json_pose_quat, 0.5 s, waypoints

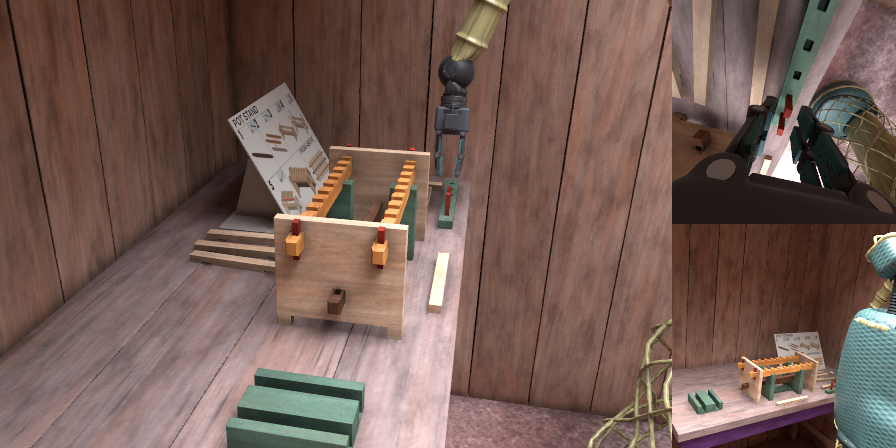R 575 -453 116, 2 29 -96, -100 6 0, 30. Base. Camera 611 1066 621, 14 -91 -40, -99 -16 0
{"arm": {"position": [0.575, -0.453, 0.116], "rotation": [0.105, -0.678, 0.721, 0.100], "gripper": 0.030}, "base": [0.000, 0.000, 0.000]}

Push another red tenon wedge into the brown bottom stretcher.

{"arm": {"position": [0.569, -0.461, 0.103], "rotation": [0.112, -0.677, 0.720, 0.105]}}
